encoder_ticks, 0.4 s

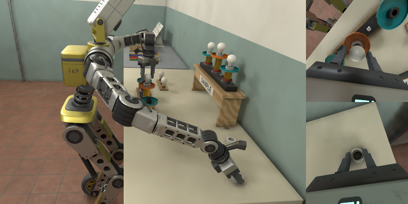R joints 69 68 -87 62 -81 31 -12, 581 -540 22, 67 0 -74, 0 -100 0, 38. L joints 97 33 -80 128 -77 97 -140, 296 83 176, 0 0 -100, 83 56 0, 58. Torso joints 377. Base. Camera 153 -1155 618, 13 89 -43, 99 -12 7
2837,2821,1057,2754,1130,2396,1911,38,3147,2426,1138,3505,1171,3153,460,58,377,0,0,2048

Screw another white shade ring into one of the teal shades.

2896,2910,1067,2976,1056,2464,1965,25,3212,2426,1164,3477,1247,3176,755,58,377,0,0,2048
